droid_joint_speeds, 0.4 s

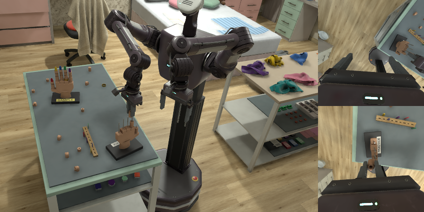R joints 122 10 -115 92 -70 30 5, 484 -14 1099, 0 0 -100, -25 -97 0, 21. L joints 147 24 -140 80 -84 52 126, 527 247 1265, 0 0 -100, 0 -100 0, 110. Torso joints 798. Base. Camera 1366 703 1978, -68 -43 -59, -59 80 10

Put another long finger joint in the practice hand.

[0.01, 0.12, -0.02, 0.10, -0.01, -0.04, -0.01, 1.00, 0.00, 0.00, 0.00, 0.00, 0.00, 0.00, 0.00, 0.00, 0.000, 0.000, 0.000, 0.000]
